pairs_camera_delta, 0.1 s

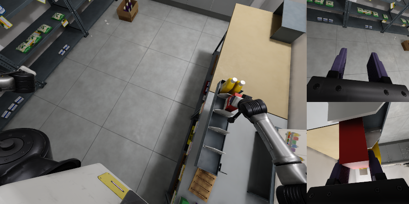R 474 -3 711, 23 -19 95, -91 -38 15, 40. L -642 -137 607, -70 -34 63, 56 -81 18, 44. Base. Head 34 69. Camera 1799, 0 -36 -93

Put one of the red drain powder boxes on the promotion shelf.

R: position x=+0 y=+1 z=+2 grip=-10 | L: position x=+0 y=+0 z=+0 | base forward=+0 left=+0 turn_left=+0.0
